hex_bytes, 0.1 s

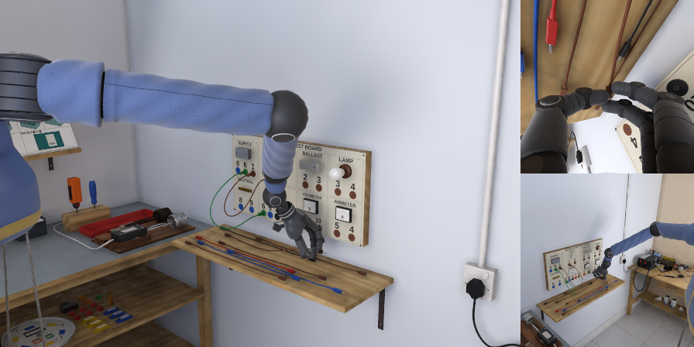R 183 687 1710, 55 80 24, 30 -45 84, 0, tips 0 -10 158, 15 16 162, -15 2 157. Base. Camera 1577, 0 24 97, 100 1 0

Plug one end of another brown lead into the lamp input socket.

7EB81B7B874289181EFFF8008157EB8007E87EE8007EF7EF800800800
